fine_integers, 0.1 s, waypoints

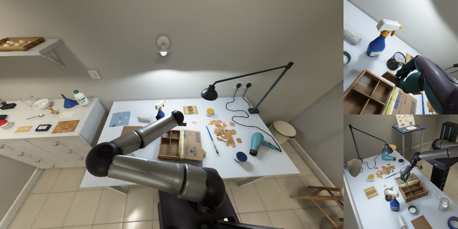R 498 19 188, 4 -1 -100, 96 -26 4, 0, tips 15 38 125, 24 53 126, 6 53 126, -10 42 58, -22 41 52. Base. Camera 18 139 848, 64 -14 -76, -21 -98 0
49765,1945,18805,24714,18911,371,0,1469,3841,12467,2398,5293,12599,614,5336,12565,-976,4187,5753,-2162,4074,5238,0,0,0

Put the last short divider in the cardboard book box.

42046,7829,12484,24579,19143,166,81,1585,4694,12194,2301,4809,12446,577,4856,12320,-982,4201,5727,-2087,3980,5316,19,-39,11
